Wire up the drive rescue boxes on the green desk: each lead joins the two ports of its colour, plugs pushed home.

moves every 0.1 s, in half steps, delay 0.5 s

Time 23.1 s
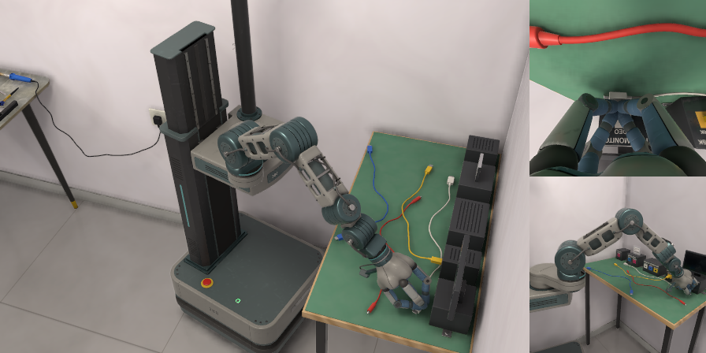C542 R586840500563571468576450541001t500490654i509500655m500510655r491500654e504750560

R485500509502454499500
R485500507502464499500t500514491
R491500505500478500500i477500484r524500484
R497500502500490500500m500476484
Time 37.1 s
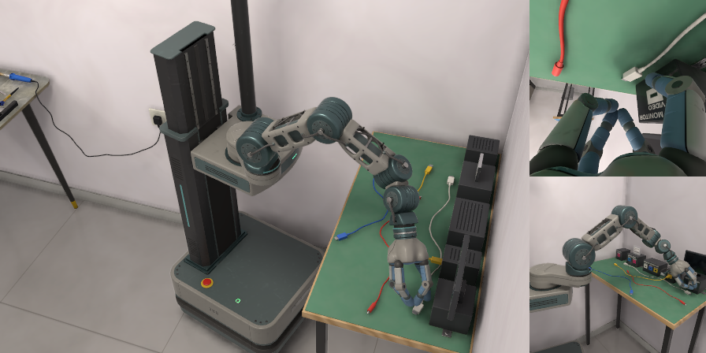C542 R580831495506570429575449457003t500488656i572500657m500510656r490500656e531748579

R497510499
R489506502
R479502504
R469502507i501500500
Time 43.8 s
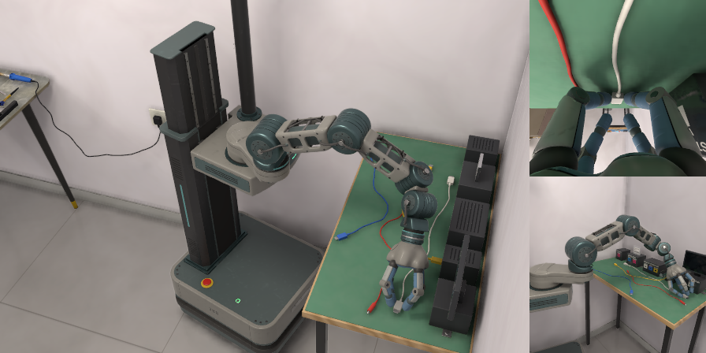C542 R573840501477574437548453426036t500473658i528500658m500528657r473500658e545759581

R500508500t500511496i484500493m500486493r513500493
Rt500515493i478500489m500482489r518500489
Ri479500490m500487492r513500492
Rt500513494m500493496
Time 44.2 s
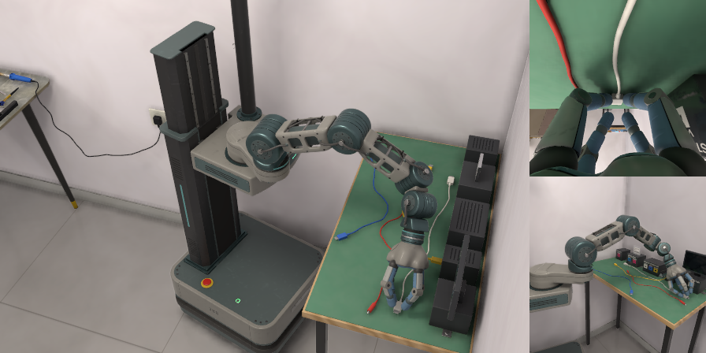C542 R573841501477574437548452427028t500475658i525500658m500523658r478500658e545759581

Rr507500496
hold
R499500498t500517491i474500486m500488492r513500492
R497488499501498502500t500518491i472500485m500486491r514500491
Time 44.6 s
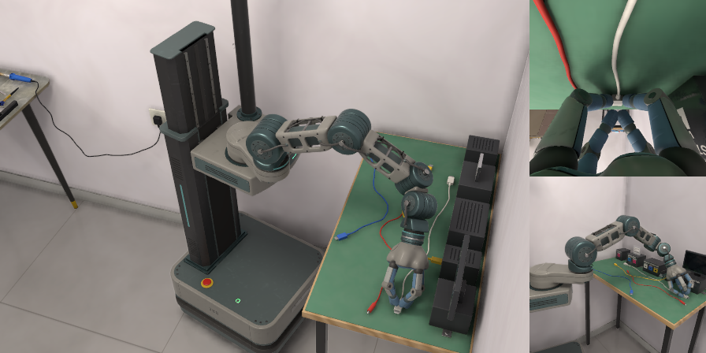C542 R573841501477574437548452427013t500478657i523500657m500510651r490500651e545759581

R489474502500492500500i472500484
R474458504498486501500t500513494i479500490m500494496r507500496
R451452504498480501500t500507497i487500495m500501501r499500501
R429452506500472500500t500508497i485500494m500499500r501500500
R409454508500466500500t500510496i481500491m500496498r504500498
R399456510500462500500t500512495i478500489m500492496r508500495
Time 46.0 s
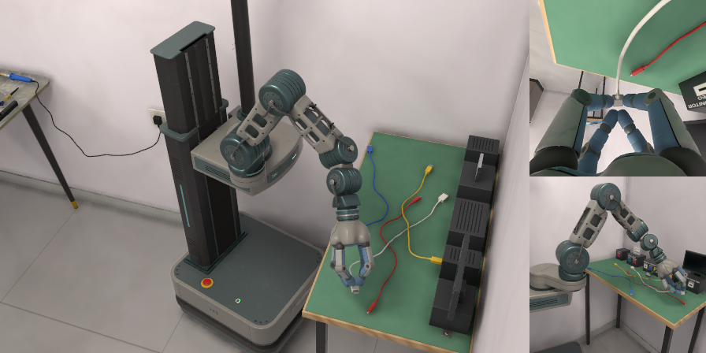C542 R538820505511573432578451461012t500479656i523500657m500509651r491500651e493726587

R555470490499460498500
R583500490499460498500t500514494i474501486m500490494r511500494
R596522493499460498500t500511495i477501488m500493496r507500496
R605534495499460498500t500513494i474501486m500490494r510500494
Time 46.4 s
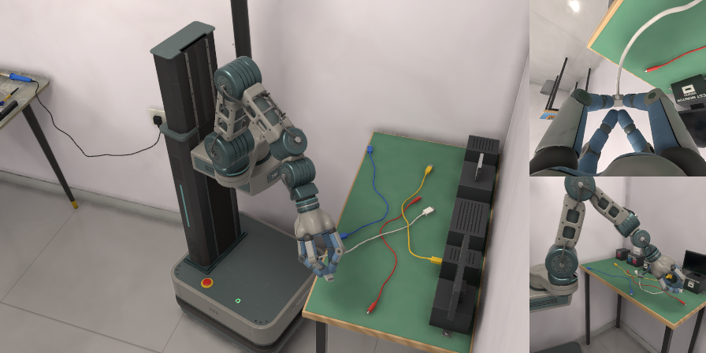C542 R525809507530572437586451485012t500479656i523500657m500509651r491500651e469721594

R605538495499460498500t500516492i472501484m500488492r513500492
R605538495499460498500t500517492i470501483m500486492r514500491
R605538495499462498500i470501483e552550436
R600538496501464497500i470501483
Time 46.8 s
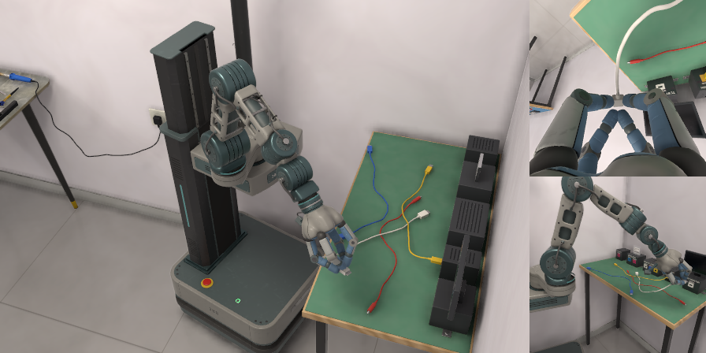C542 R541807505547571448586450511012t500478656i523500657m500510651r491500651e472723587

R582532497501468497500i470502482m500487491
R562524498499476498500i470502482
R538514498499486498500i470502482
R516506500t500514493i473502485m500490493r511500493
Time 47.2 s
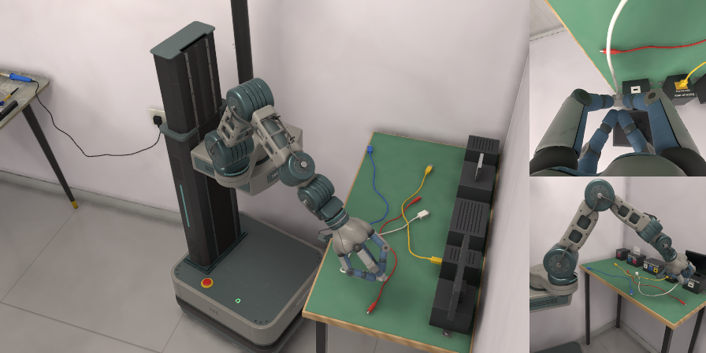C542 R560813505559570461580450533012t500479656i523500657m500509651r491500651e480728578

Rt500508497i482502491m500498499r503500499
R501500502t500505498i485502493m500501500r499500500
Ri485502493m500501500
Rt500507497i485502493
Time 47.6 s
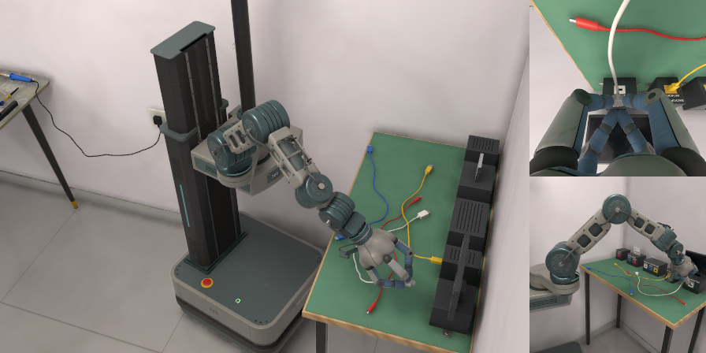C542 R576819505567570475571449549012t500479656i523500657m500509651r491500651e490738567

Ri485502493
Ri485502493
Ri485502493
Ri485502493
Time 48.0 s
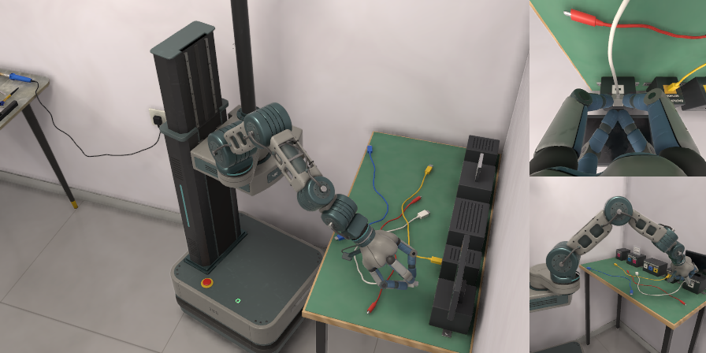C542 R577820504567570475571449549015t500477657i523500657m500512652r489500652e491739565

Ri485502493
R500502500i485502493
R506512499501500502500i485502493
R513524494500498504500i485502493
R524540490501498506500i485502493
R528550488502500508500i485502493
R530546489502500508500i485502493
R529532490i485502493
R523516491501500502500i485502493
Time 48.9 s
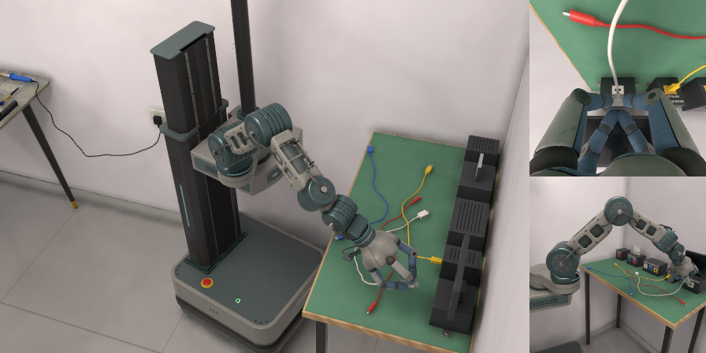C542 R578821504567570475571449549016t500477657i523500657m500512652r489500652e492740565

R519506493i485502493
R516502495i485502493
R514502496i485502493
R510498494i485502493
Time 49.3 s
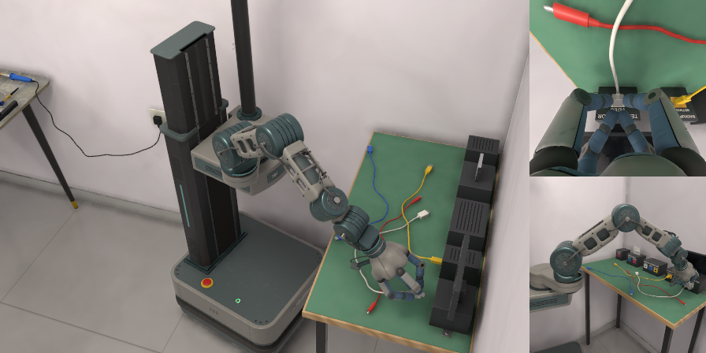C542 R584831502563574477573453549016t500477657i523500657m500512652r489500652e501747560

R508498498i485502493
Ri485502493
Rt500509496i482502491m500496498r504500498
Rt500511495i479502489m500493496r507500496
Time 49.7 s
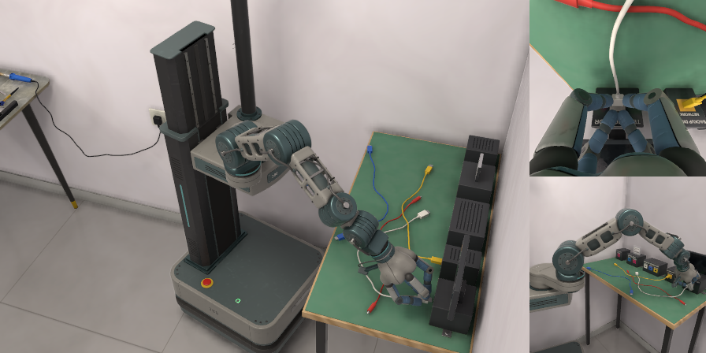C542 R588833501563574478573453549016t500477657i523500657m500512652r489500652e503749560

Rt500513494i476502487m500491495r510500495
Rt500515493i474502485m500489493r511500493
R504500500498500497500t500522488i464502476m500479486r521500485
R508498498497500495500t500523487i463502475m500478485r522500484
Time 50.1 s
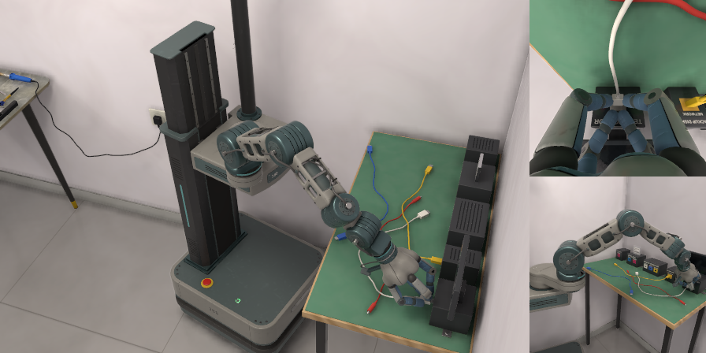C542 R589832500563575478573453549016t500477657i523500657m500512652r489500652e504750559

R510498497497500490500t500523487i463502475m500479485
R514500496494500487500i463502475
R514500496494500487500i463502475
R516498495494500487500i463502475
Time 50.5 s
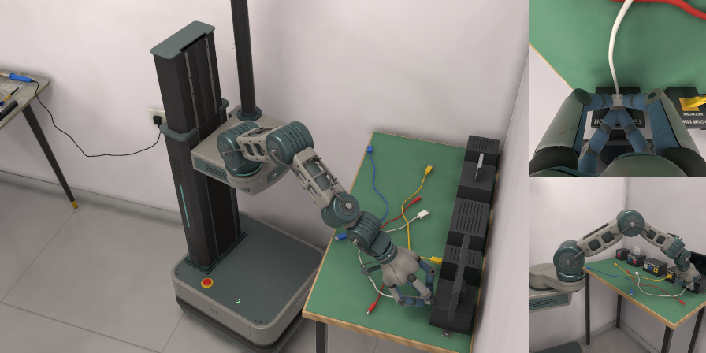C542 R589833500563574477573453549013t500478657i523500657m500510651r491500651e504750559

R513498494495500489500i463502475
Ri463502475
Ri463502475
Ri463502475
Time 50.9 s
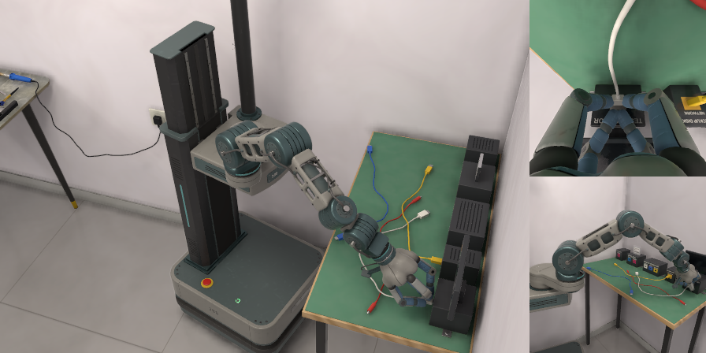C542 R590833500567570476571450550012t500478656i522500656m500509651r492500651e504751559

Ri463502474
Ri463502474
R508498498i463502475
R504498500i463502475
R498498501i463502475
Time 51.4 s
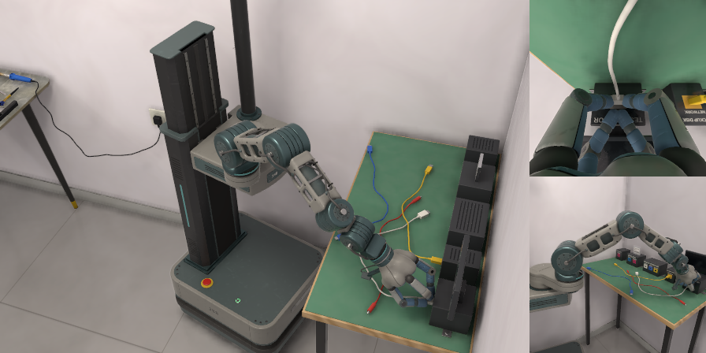C542 R590832499570567475568447550012t500479656i522500656m500509651r492500651e503751558

R495498503i463502475
R495498503i463502475
Ri463502475
Ri463502475
Ri463502475
Ri463502475
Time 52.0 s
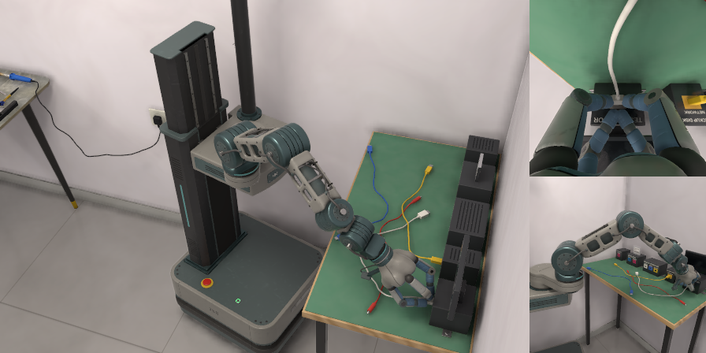C542 R590832500571566474568447551012t500478656i522500656m500509651r492500651e502751559

R498498501i463502474
R502498499i463502474
R503496498i463502474
Rt500520490i465502477m500482487r518500487
R502498499t501521489i464502476m500481486r519500486
Rt501522488i462502474m500479485r521500484
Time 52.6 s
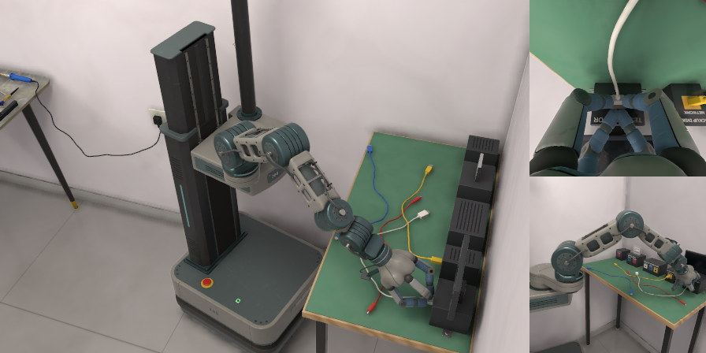C542 R590833500571565474568447551012t500478656i522500656m500509651r492500651e502751559

Ri463502474
Rt500504497i483501490
Rt500491500i506500499
R502498499t500488500i506500499
Rt500488500i506500499
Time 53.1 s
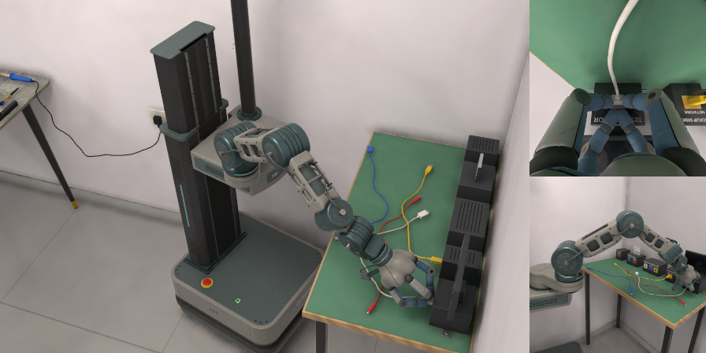C542 R590832500571566474568447551012t500478656i522500656m500509651r492500651e502751559

Rt500497501i508500500
Rt500505501i503500501
Ri499500502
hold
hold
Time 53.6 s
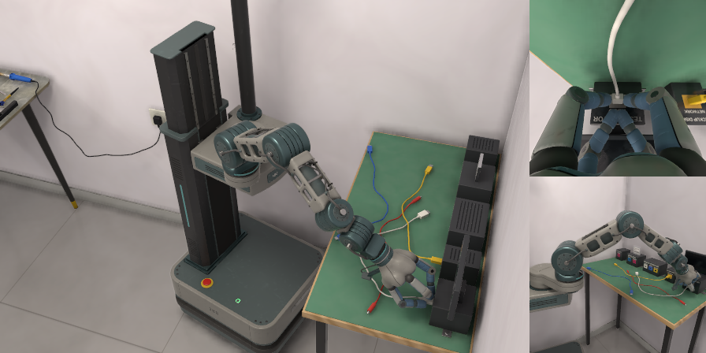C542 R591832500571565474568447551019t500471656i526500655m500509651r492500651e502751559

hold
hold
R495492503i499500501m500519507r480500507
R488482507500498500500m500520507
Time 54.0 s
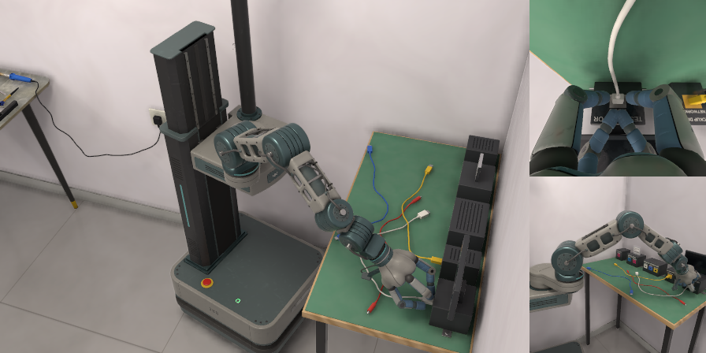C542 R591832499571565474568447551019t500471657i530500656m500509651r492500651e502751559

R485472518501494502500i499500500r481500506
R488466531501490502500m500511503r488500503
R496468556501484502500
R503474575501478502500m500501500r498500500
R510484590501474502500m500499500r501500500
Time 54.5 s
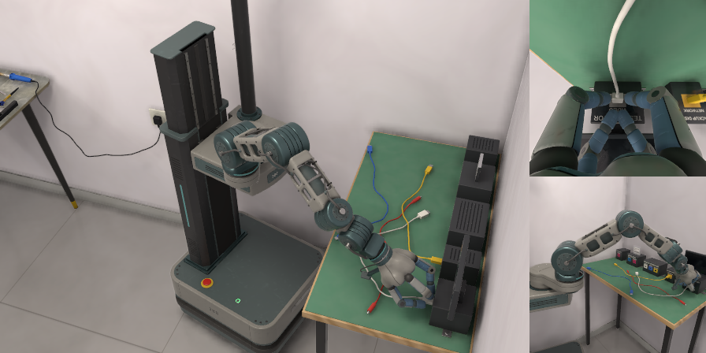C542 R590831500571565474567447551024t500472657i529500657m500515653r486500653e502750559

R515492598501472502500
R517496602501472502500
R518498604501472502500e499490526
R518500604501472502500
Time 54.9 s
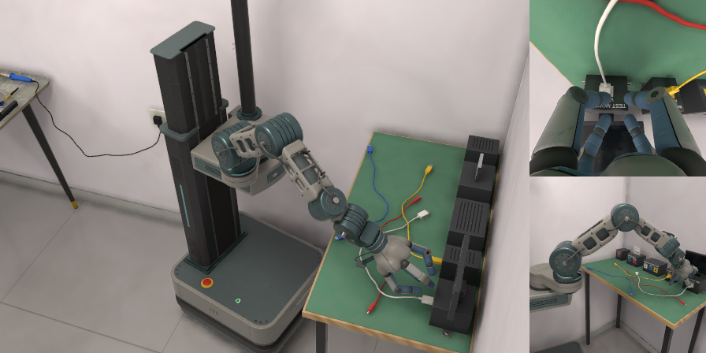C542 R588825509572566481563447557038t500472657i528500657m500529657r470500657e498745562

R516498605501472502500
R518500604501472502500
R518502604501472502500
R517502602501472502500
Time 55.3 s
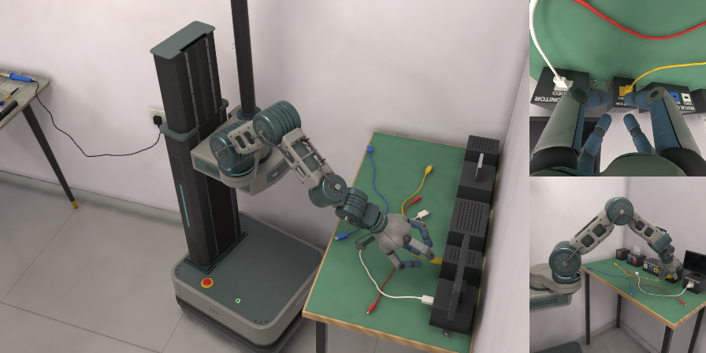C542 R592823533574567497550448569037t500472657i528500657m500528657r472500657e497740569

R517506602499472503500
R517512597499472503500
R513516588501476502500
R510516567500482500500
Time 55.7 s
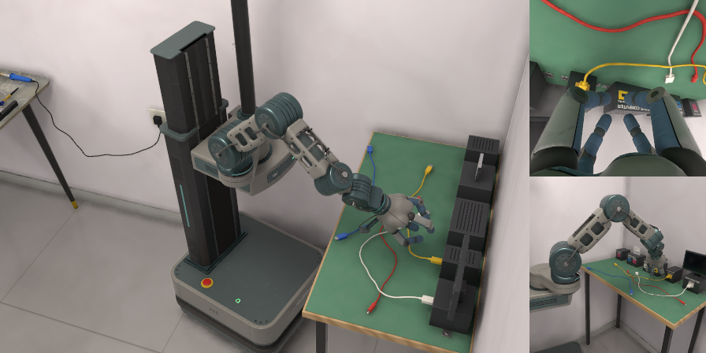C542 R595823553573568511537448577037t500472657i528500657m500528657r472500657e498738573

R508514544500486500500
R505508523
hold
hold
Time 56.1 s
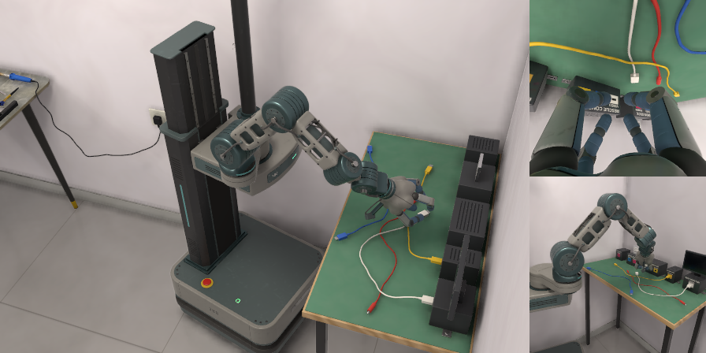C542 R598825574568569525522449583037t500472657i528500657m500528657r472500657e503737578

hold
hold
hold
hold
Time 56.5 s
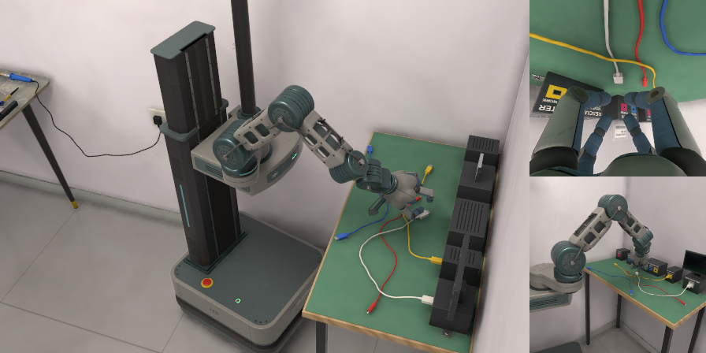C542 R599827583566569530515449585037t500472657i528500657m500528657r472500657e506737580

R504508502500498500500
R508518505500496500500
R513530506500494500500
R515536505500494500500
R515536505500494500500
R510534505
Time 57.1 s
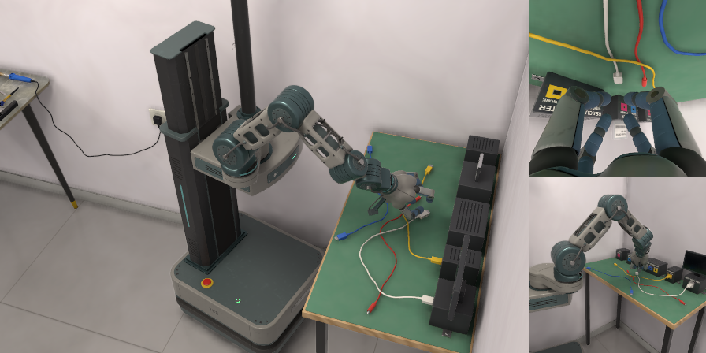C542 R600828583565569530515449585037t500472657i528500657m500528657r472500657e507738580

R508528505500498500500
R504522502
R503516501
R501510502
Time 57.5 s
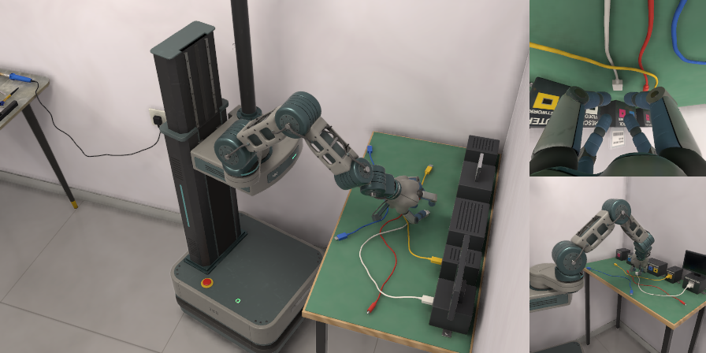C542 R602835584564569533511449585037t500472657i528500657m500528657r472500657e512743578

hold
R500502500
Rt500500501
Rt500500501
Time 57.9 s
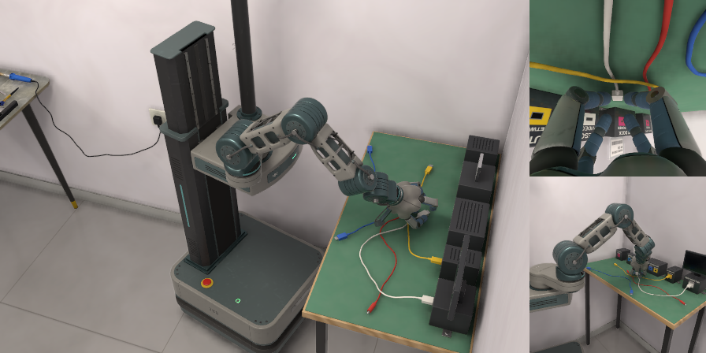C542 R604840585563569534511449585037t500472657i528500657m500528657r472500657e515746577

R500500500t500501500i496500499m500496499r504500499
Rt500504498i491500497m500491497r509500497
Rt500499500i501500500m500501500r500500501
Rr497500501
Rt500498501i505500501
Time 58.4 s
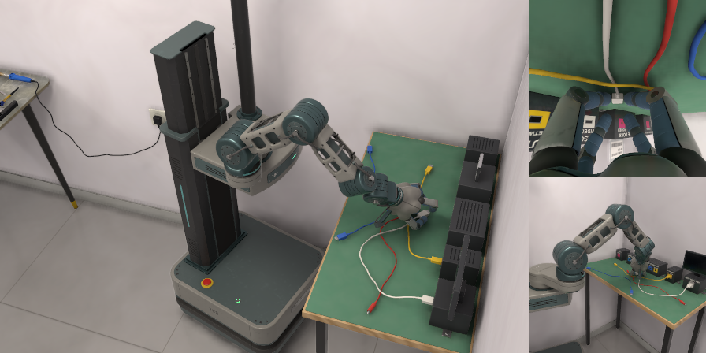C542 R604840585564569534511449585036t500473657i527500657m500528657r472500657e515746577

hold
Rt500503501i497500501m500496501r505500501
R502502499t500504500r505500500
R502504499t500505500i496500500m500495500r505500500
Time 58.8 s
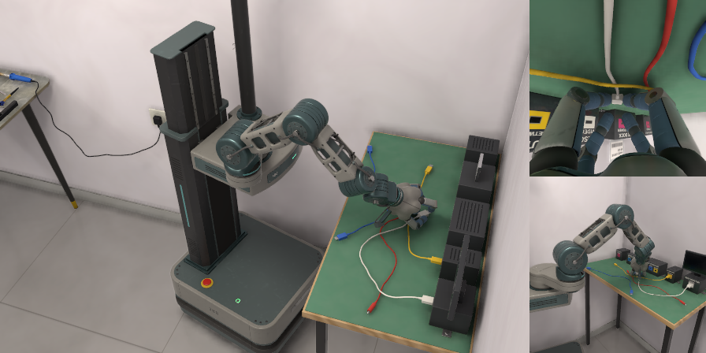C542 R604840585564569534511449585034t500473657i526500657m500526657r475500657e515746577

R502506499t500501500i500500499m500495500r505500500
R500506500t500505498i492500497m500493497r508500497
R500506500t500510495i485500493m500486493r514500493
R500506500t500514493i478500490m500482489r518500489
Ri480500490m500486492
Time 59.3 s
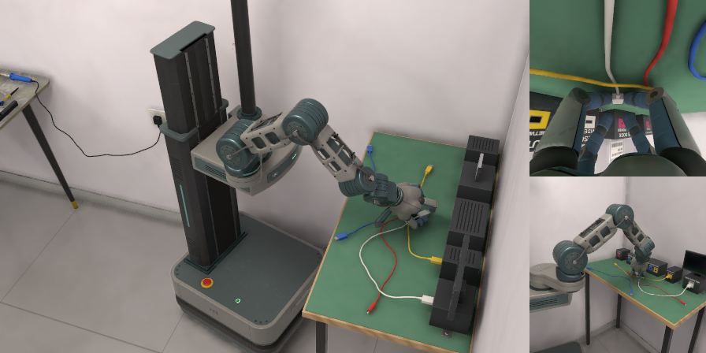C542 R604841585564569534511449585030t500475658i526500658m500524658r477500658e516746577

Rm500492495r508500495
Ri481500491m500493496
hold
hold
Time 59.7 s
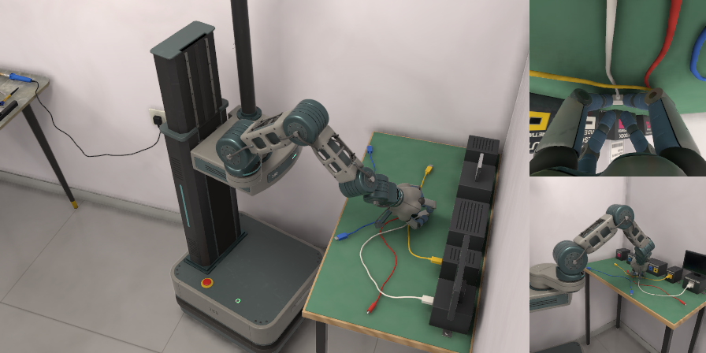C542 R604841585564569534511449585020t500477657i524500657m500516655r485500655e516747576

R500492500498504501500t500514493i477500488m500490494r510500494
R500482500498510501500t500517491i474500485m500486491r514500491
R501466502499518498500t500515493i476500488m500489494r511500494
R504458502500528500500t500509496i484500493m500497499r503500499e472462538
R505454501500540500500t500507497i487500494m500499500r501500500
R507454503500550500500t500510496i483500492m500496498r504500498
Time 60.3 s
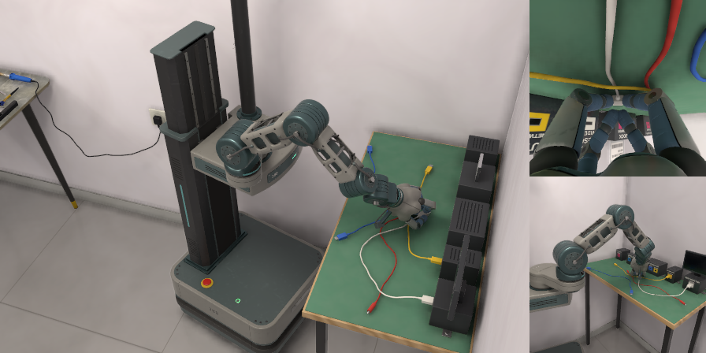C542 R604841585564570533512449585014t500478656i523500656m500510651r491500651e516746577

R508458505500554500500t500512494i480500490m500492495r508500495
R508462505498556501500t500514493i477500488m500490493r510500493
R509462504498556501500t500516492i475500486m500487492r513500492
R509464504498552501500t500517491i472500484m500485490r514500490
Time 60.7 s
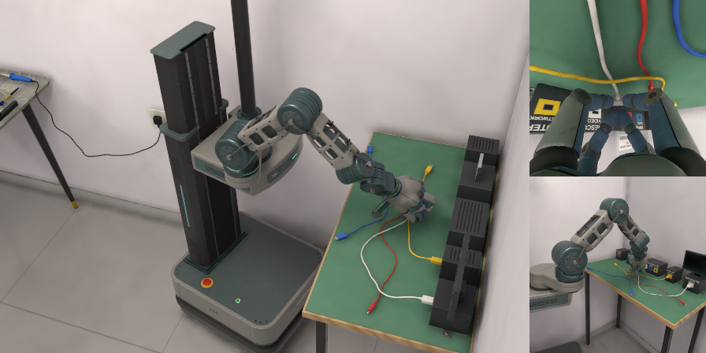C542 R605834584568570522525449582014t500478656i524500657m500511652r490500652e512741582

R507472500500542500500m500486491r514500491
R504480500500530500500
R503490501498516501500t500514493i475500487m500489493r511500493
Rt500508497i484500493m500497499r503500499
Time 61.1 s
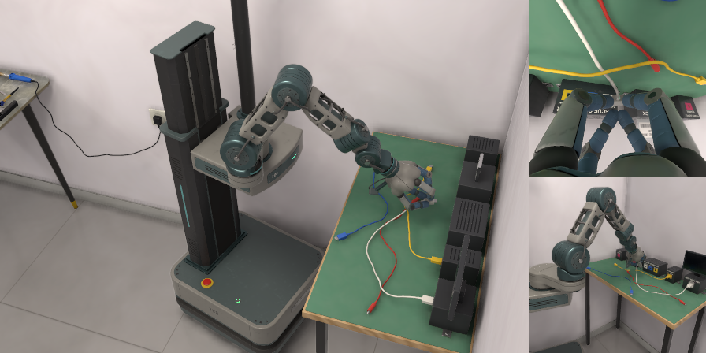C542 R606825584572570495554449567013t500478656i523500657m500510651r491500651e508731595

Rt500506498i488500495m500501501r499500501
hold
Rm500499499
Rr501500499
